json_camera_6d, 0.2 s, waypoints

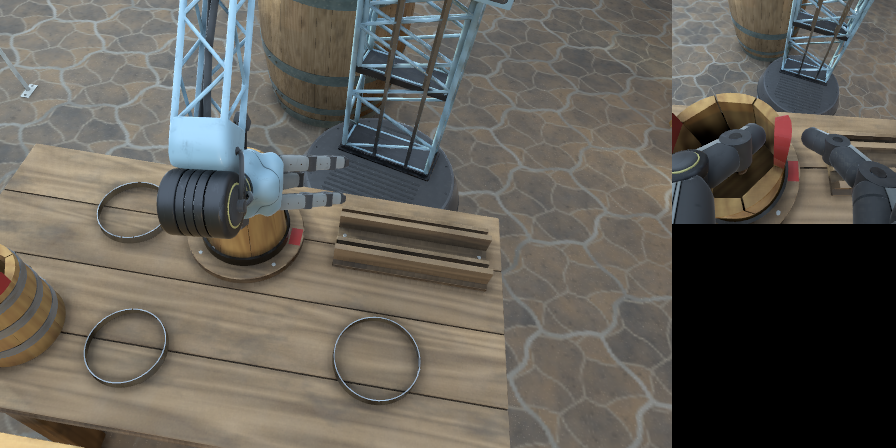R -114 -92 865, 16 -24 96, 98 13 -13, 35, tips 0 -30 175, 30 124 157, 0 28 178, -30 125 157. Base. Camera 1630, 7 -58 -81
{"arm": {"position": [-0.114, -0.092, 0.865], "rotation": [0.093, -0.961, -0.259, 0.983, 0.130, -0.129], "gripper": 0.035, "thumb": [0.000, -0.030, 0.175], "index": [0.030, 0.124, 0.157], "middle": [0.000, 0.028, 0.178], "ring": [-0.030, 0.125, 0.157]}, "base": [0.000, 0.000, 0.000]}

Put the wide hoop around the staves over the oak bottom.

{"arm": {"position": [-0.113, -0.100, 0.852], "rotation": [0.093, -0.962, -0.259, 0.983, 0.130, -0.129], "gripper": 0.035, "thumb": [0.000, -0.030, 0.175], "index": [0.030, 0.124, 0.157], "middle": [0.000, 0.028, 0.178], "ring": [-0.030, 0.125, 0.157]}, "base": [0.000, 0.000, 0.000]}
